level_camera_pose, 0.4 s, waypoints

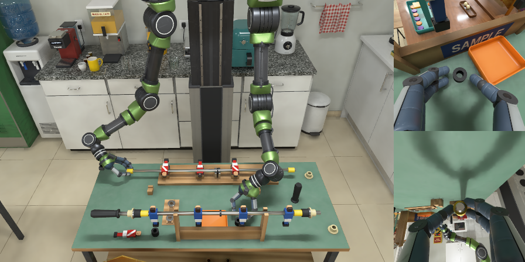R -381 1109 1080, 76 65 0, 0 0 100, 17, tips 0 -16 145, 12 16 146, -12 18 146. L 153 1123 817, -34 74 -57, -86 0 51, 38, tips 0 28 145, 12 -27 147, -12 -27 147. Base. Camera 2022, -2 62 78, 100 3 0
R405777520576565500500500600017t500500500i500500500m500500500 L538781454466574443414500551038t500500500i500500500m500500500 B500500500

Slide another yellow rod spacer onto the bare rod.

R406777520576565500500500600001t500506498i500494498m500495498 Lt500499500i500499500
